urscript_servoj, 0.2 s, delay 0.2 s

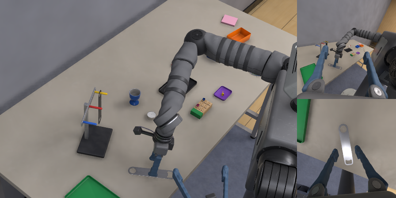R joints 90 13 -109 107 -125 81 59, 428 36 848, 9 6 -99, 26 -96 -4, 59. L joints -6 31 67 144 -79 108 -51, 245 278 1208, 43 -90 -7, -90 -43 3, 124. Camera 220 1059 2233, 17 -69 -71, -94 -32 8
servoj([1.5677, 0.2270, -1.9094, 1.8690, -2.1813, 1.4149, 1.0255]) # right
rq_move(133) # right
servoj([-0.1032, 0.5398, 1.1779, 2.5077, -1.3753, 1.8790, -0.8907]) # left
rq_move(0) # left

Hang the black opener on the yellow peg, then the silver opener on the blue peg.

servoj([1.5171, 0.1619, -1.9367, 1.7199, -2.0947, 1.4338, 0.9124]) # right
